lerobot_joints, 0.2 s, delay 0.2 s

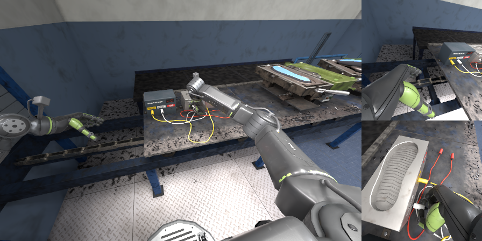R joints 73 31 -64 70 -134 95 -39, 655 -253 32, 47 32 -83, -11 -90 -41, 2, tips 17 34 106, 18 57 108, 6 45 63, -10 43 56, -22 42 51. L joints 50 55 -34 97 82 -64 45, 546 226 102, -5 -67 -74, -100 -3 9, 96, tips 15 12 123, 21 -106 124, 4 -106 125, -13 -107 122, -28 -104 102. Torso joints 257. Base. Camera 101 -20 473, 72 -20 -67, -27 -96 0
{"right_j1.pos": 73.4, "right_j2.pos": 30.7, "right_j3.pos": -64.1, "right_j4.pos": 69.9, "right_j5.pos": -133.7, "right_j6.pos": 94.6, "right_j7.pos": -38.9, "right_grip.pos": 2, "right_thumb_x.pos": 16.6, "right_thumb_y.pos": 33.7, "right_thumb_z.pos": 106.3, "right_index_x.pos": 18.4, "right_index_y.pos": 57.4, "right_index_z.pos": 108.0, "right_middle_x.pos": 6.2, "right_middle_y.pos": 44.7, "right_middle_z.pos": 63.0, "right_ring_x.pos": -10.4, "right_ring_y.pos": 42.9, "right_ring_z.pos": 55.8, "right_little_x.pos": -21.8, "right_little_y.pos": 41.8, "right_little_z.pos": 50.9, "left_j1.pos": 49.7, "left_j2.pos": 54.6, "left_j3.pos": -34.3, "left_j4.pos": 97.0, "left_j5.pos": 82.3, "left_j6.pos": -64.0, "left_j7.pos": 44.5, "left_grip.pos": 100, "left_thumb_x.pos": 15.1, "left_thumb_y.pos": 12.0, "left_thumb_z.pos": 123.1, "left_index_x.pos": 21.1, "left_index_y.pos": -105.7, "left_index_z.pos": 124.2, "left_middle_x.pos": 4.0, "left_middle_y.pos": -106.2, "left_middle_z.pos": 125.3, "left_ring_x.pos": -12.5, "left_ring_y.pos": -106.9, "left_ring_z.pos": 121.5, "left_little_x.pos": -28.1, "left_little_y.pos": -104.4, "left_little_z.pos": 102.2, "t1.pos": 256.7, "forward.pos": 0.0, "left.pos": 0.0, "turn_left.pos": 0.0}

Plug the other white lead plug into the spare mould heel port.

{"right_j1.pos": 73.8, "right_j2.pos": 30.0, "right_j3.pos": -64.3, "right_j4.pos": 68.2, "right_j5.pos": -133.8, "right_j6.pos": 94.0, "right_j7.pos": -39.7, "right_grip.pos": 0, "right_thumb_x.pos": 16.6, "right_thumb_y.pos": 37.5, "right_thumb_z.pos": 104.5, "right_index_x.pos": 20.4, "right_index_y.pos": 49.8, "right_index_z.pos": 103.4, "right_middle_x.pos": 6.2, "right_middle_y.pos": 44.5, "right_middle_z.pos": 63.1, "right_ring_x.pos": -10.6, "right_ring_y.pos": 42.7, "right_ring_z.pos": 55.7, "right_little_x.pos": -21.4, "right_little_y.pos": 41.7, "right_little_z.pos": 50.8, "left_j1.pos": 49.8, "left_j2.pos": 54.5, "left_j3.pos": -34.3, "left_j4.pos": 96.9, "left_j5.pos": 82.3, "left_j6.pos": -64.0, "left_j7.pos": 44.5, "left_grip.pos": 100, "left_thumb_x.pos": 15.0, "left_thumb_y.pos": 12.0, "left_thumb_z.pos": 123.1, "left_index_x.pos": 21.1, "left_index_y.pos": -105.6, "left_index_z.pos": 124.2, "left_middle_x.pos": 4.0, "left_middle_y.pos": -106.2, "left_middle_z.pos": 125.3, "left_ring_x.pos": -12.6, "left_ring_y.pos": -106.9, "left_ring_z.pos": 121.5, "left_little_x.pos": -28.2, "left_little_y.pos": -104.3, "left_little_z.pos": 102.2, "t1.pos": 256.7, "forward.pos": 0.1, "left.pos": -0.1, "turn_left.pos": 0.0}
